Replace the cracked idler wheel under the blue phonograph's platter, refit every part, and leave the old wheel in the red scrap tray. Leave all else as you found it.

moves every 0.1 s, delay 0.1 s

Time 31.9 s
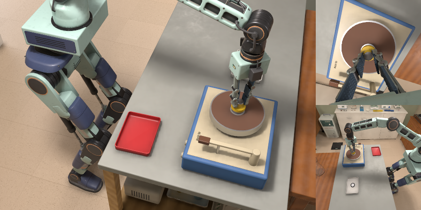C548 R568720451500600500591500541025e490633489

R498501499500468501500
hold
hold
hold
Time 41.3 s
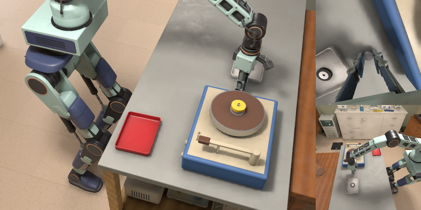C548 R581755497499600500447500415025e509641520

hold
R499501500500500500515
R500500500
hold
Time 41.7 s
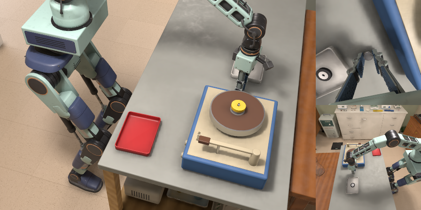C548 R581755497500600500447500415027e509640520

R500497500500500500531
R500488500
R500476500
R500462500
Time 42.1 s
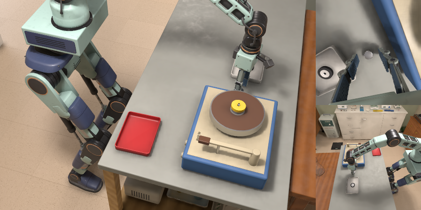C548 R581751497500600500447500415062e508639520

R499454498
R497452490
R493456480
R491461469
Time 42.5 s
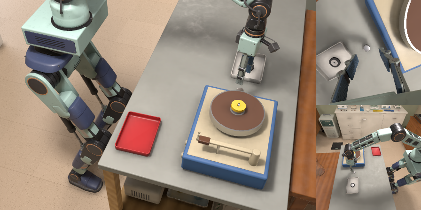C548 R580732494500600500448500415062e504629521

R489467463
R488472458
R487476457
R487480455
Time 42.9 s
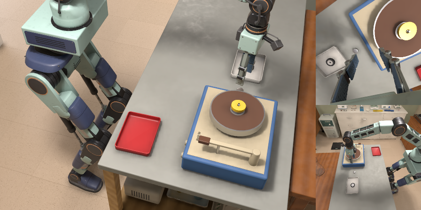C548 R575718478500600500448500415062e498624514

R487484454
R486491453
R487499457
R491510469
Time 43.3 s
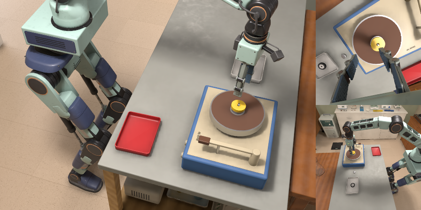C548 R569712458500600500448500415062e495626504

R496516484
R499512494
hold
hold
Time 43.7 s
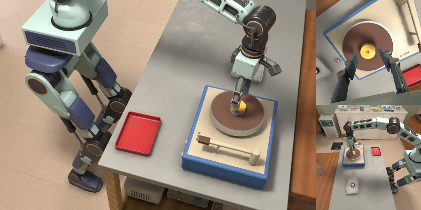C548 R567716451500600500448500415062e495630499

hold
R501508501
R501515501
R501517501
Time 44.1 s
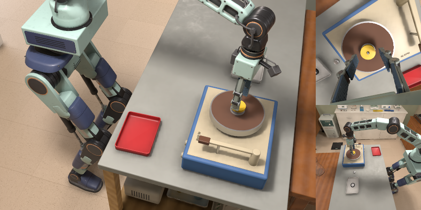C548 R567719451500600500448500415062e496631499

R501513500
R500507500
hold
R500500500
